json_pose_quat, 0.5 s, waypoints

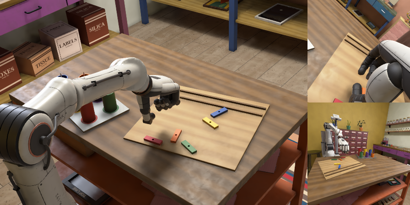R 558 91 77, 7 2 -100, 100 7 7, 12, tips 24 43 155, 25 91 157, 9 62 105, -14 57 94, -30 55 84. Base. Camera -312 -599 902, 64 51 -57, 57 -82 -10
{"arm": {"position": [0.558, 0.091, 0.077], "rotation": [0.018, 0.682, 0.731, 0.029], "gripper": 0.012, "thumb": [0.024, 0.043, 0.155], "index": [0.025, 0.091, 0.157], "middle": [0.009, 0.062, 0.105], "ring": [-0.014, 0.057, 0.094], "little": [-0.030, 0.055, 0.084]}, "base": [0.000, 0.000, 0.000]}

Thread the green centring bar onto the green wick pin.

{"arm": {"position": [0.533, -0.042, 0.036], "rotation": [0.028, 0.837, 0.546, 0.013], "middle": [0.009, 0.062, 0.106], "little": [-0.030, 0.056, 0.084]}}
